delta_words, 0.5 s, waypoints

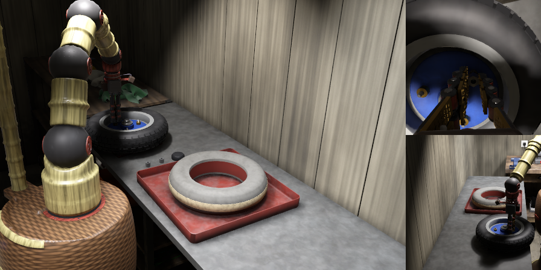R -363 739 1764, 0 100 0, -40 0 92, 16. Base. Camera 849, 1 42 91, 100 -3 0

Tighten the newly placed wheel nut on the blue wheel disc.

R right 1 cw 67 close 16 B500500500
